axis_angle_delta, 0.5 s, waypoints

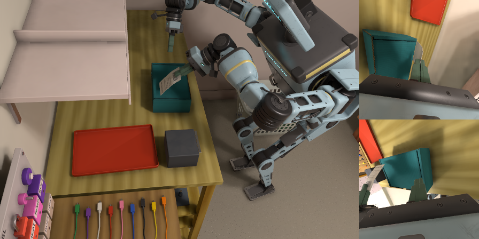R 556 -264 139, 21 46 -86, -17 -85 -50, 0. L 597 -49 180, 74 -18 -64, 63 -15 77, 0. Base. Camera 960 790 936, -28 -60 -74, -94 33 9

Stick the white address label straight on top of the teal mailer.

right position: 0.0 0.0 0.0; rotation: -0.98 0.13 0.16 0.4; gripper: 0.0
left position: -2.2 -7.3 -0.4; rotation: 0.00 0.00 -1.00 1.0; gripper: 0.0
base: 0.0 0.0 0.0
